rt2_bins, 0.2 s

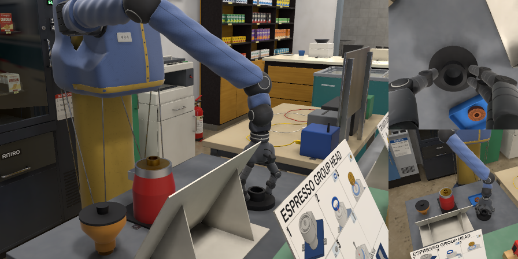R 899 -69 42, -1 0 -100, -43 -90 0, 67, tips 0 -46 176, 15 44 178, -15 44 178. Base. Camera 1568 -1037 588, -68 68 -28, 71 71 0

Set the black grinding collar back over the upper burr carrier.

0 128 128 128 128 128 128 156 128 130 128 128 126 128 128 126 128 128 128 128
